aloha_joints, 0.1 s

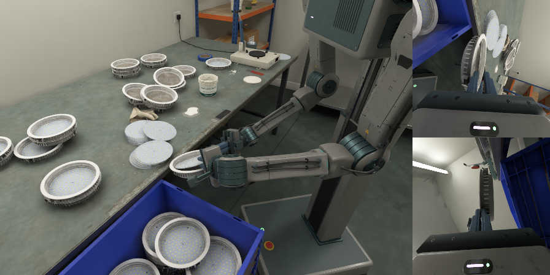R joints -16 -8 74 -48 52 -39, 442 -58 813, 83 53 19, -3 37 -93, 3. L joints 1 -3 92 53 -79 -167, 507 50 862, 22 -82 -54, 17 -51 84, 13. Torso joints 881. Camera 607 657 1412, -15 -79 -59, -98 19 -1
[0.023, -0.050, 1.612, 0.929, -1.387, -2.912, 0.12, -0.284, -0.137, 1.286, -0.830, 0.907, -0.673, 0.02, 0.881]

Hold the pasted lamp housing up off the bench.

[0.023, -0.047, 1.614, 0.932, -1.388, -2.910, 0.12, -0.282, -0.136, 1.281, -0.823, 0.916, -0.679, 0.00, 0.881]
